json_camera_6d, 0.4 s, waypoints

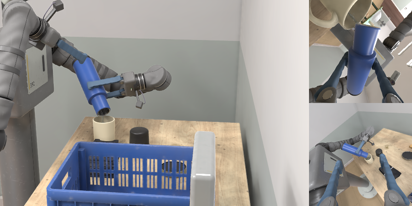R -275 -167 1607, 35 25 90, 79 43 -43, 124. L -228 -42 1918, -97 21 -9, -4 -53 -85, 70. Camera 1656, 0 -95 -32
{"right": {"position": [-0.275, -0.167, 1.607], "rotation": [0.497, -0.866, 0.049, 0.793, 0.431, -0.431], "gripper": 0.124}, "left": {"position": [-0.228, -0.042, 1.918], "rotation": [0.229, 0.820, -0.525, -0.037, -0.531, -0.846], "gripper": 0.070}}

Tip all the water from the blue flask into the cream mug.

{"right": {"position": [-0.275, -0.167, 1.607], "rotation": [0.497, -0.866, 0.048, 0.793, 0.431, -0.431], "gripper": 0.124}, "left": {"position": [-0.223, -0.045, 1.908], "rotation": [0.198, 0.875, -0.442, -0.002, -0.450, -0.893], "gripper": 0.061}}
